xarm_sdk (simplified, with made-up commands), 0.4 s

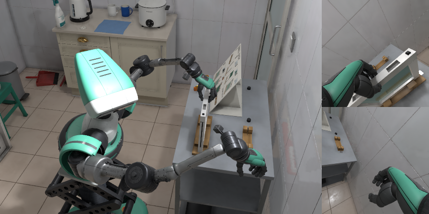R 700 -182 1117, 0 0 -100, 80 60 0, 30, tips 15 25 125, 21 69 125, 4 69 126, -13 70 121, -27 72 109. L 500 341 1033, 1 -1 -100, -100 9 -1, 19, tips 16 -31 124, 21 -65 126, 5 -65 124, -13 -63 122, -27 -64 109. Base. Camera 581 -1043 2049, -17 77 -61, 98 21 -1
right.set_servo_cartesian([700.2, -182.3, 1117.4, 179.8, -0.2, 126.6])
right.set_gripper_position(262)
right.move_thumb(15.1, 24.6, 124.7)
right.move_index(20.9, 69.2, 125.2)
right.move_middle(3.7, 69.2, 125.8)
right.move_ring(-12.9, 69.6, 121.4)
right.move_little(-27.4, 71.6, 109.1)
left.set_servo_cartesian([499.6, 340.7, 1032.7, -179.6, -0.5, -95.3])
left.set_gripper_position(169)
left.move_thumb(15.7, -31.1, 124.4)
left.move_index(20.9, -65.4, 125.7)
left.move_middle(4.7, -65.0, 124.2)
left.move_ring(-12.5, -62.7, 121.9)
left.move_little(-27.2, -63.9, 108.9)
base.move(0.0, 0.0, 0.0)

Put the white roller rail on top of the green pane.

right.set_servo_cartesian([700.0, -182.2, 1117.6, 179.8, -0.2, 126.6])
right.set_gripper_position(261)
right.move_thumb(15.1, 24.7, 124.7)
right.move_index(20.8, 69.0, 125.8)
right.move_middle(3.7, 68.8, 125.6)
right.move_ring(-13.0, 69.3, 121.1)
right.move_little(-27.3, 71.5, 109.0)
left.set_servo_cartesian([498.9, 341.0, 1028.3, -179.5, -0.5, -95.3])
left.set_gripper_position(38)
left.move_thumb(14.9, -48.5, 119.0)
left.move_index(20.5, -52.8, 122.1)
left.move_middle(4.9, -62.3, 123.3)
left.move_ring(-11.9, -59.8, 120.8)
left.move_little(-27.3, -63.9, 108.9)
base.move(0.0, -0.1, 0.0)
